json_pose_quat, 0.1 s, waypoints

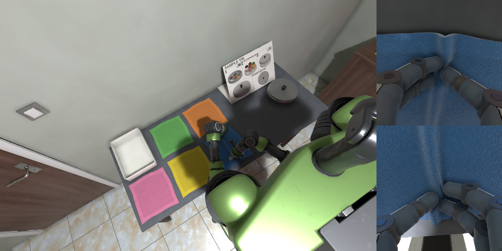R 287 -41 801, 0 0 -100, 1 -100 0, 3, tips 0 -10 144, 12 13 145, -12 6 147. L 455 -40 800, 0 0 -100, 0 -100 0, 1, tips 0 10 145, 12 -6 147, -12 -12 146. Base. Camera 69 300 1980, 44 -15 -89, -50 -86 -10
{"right": {"position": [0.287, -0.041, 0.801], "rotation": [0.001, 1.000, 0.003, 0.001], "gripper": 0.003, "thumb": [0.000, -0.010, 0.144], "index": [0.012, 0.013, 0.145], "middle": [-0.012, 0.006, 0.147]}, "left": {"position": [0.455, -0.040, 0.800], "rotation": [0.000, 1.000, 0.001, 0.000], "gripper": 0.001, "thumb": [0.000, 0.010, 0.145], "index": [0.012, -0.006, 0.147], "middle": [-0.012, -0.012, 0.146]}, "base": [0.000, 0.000, 0.000]}

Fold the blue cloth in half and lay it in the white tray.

{"right": {"position": [0.287, -0.041, 0.816], "gripper": 0.000, "thumb": [0.000, 0.007, 0.136], "index": [0.012, 0.005, 0.142], "middle": [-0.012, -0.011, 0.139]}, "left": {"position": [0.455, -0.041, 0.816], "rotation": [-0.004, 1.000, 0.005, -0.002], "gripper": 0.000, "thumb": [0.000, -0.007, 0.136], "index": [0.012, 0.010, 0.139], "middle": [-0.012, 0.000, 0.141]}, "base": [0.000, -0.001, 0.001]}
